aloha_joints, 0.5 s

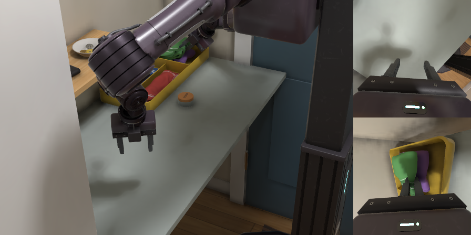R joints 18 9 45 48 -26 -29 64, 583 -484 70, 71 -5 -71, -71 0 -71, 10. L joints 50 70 -95 114 -39 -22 64, 345 232 143, 15 -21 -97, -82 -57 0, 65. Torso joints 886. Base. Camera -323 1167 995, 42 -72 -55, -88 -48 -3
[0.875, 1.217, -1.659, 1.988, -0.673, -0.390, 1.111, 0.59, 0.311, 0.150, 0.783, 0.844, -0.447, -0.502, 1.124, 0.10, 0.886, 0.000, 0.000, 0.000]

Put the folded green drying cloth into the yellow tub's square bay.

[0.875, 1.217, -1.659, 1.988, -0.673, -0.390, 1.111, 0.59, 0.313, 0.166, 0.788, 0.775, -0.448, -0.450, 1.103, 0.08, 0.886, 0.000, 0.000, 0.000]
